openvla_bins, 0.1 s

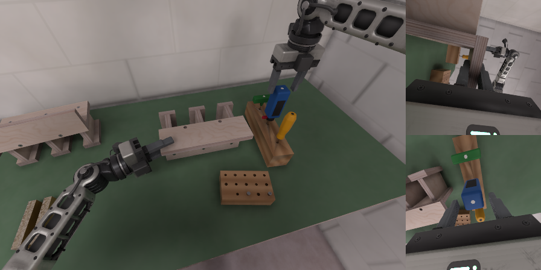R 241 -143 520, 0 64 76, 99 -12 10, 64. L -95 26 497, 86 -39 32, 0 -63 -77, 18. Base. Head 0 50. Camera 536, 0 -64 -77

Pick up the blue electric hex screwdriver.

128 137 138 128 128 128 148 128 128 128 128 128 128 0 128 128 128 128 128
